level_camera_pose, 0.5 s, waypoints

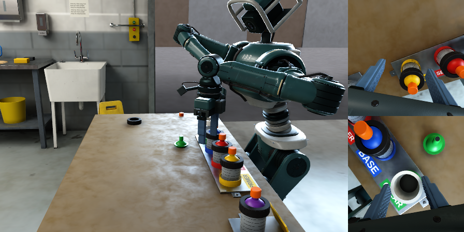R 147 381 1248, -12 93 -35, -94 0 33, 56. L 106 333 896, 0 100 -1, 50 1 86, 73. Base. Camera 490, 0 29 96, 100 -1 0
R537595562488593465406500533056 L526583474500600499550501586073 B500500500

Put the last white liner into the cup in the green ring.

R537599562488593465406500533069
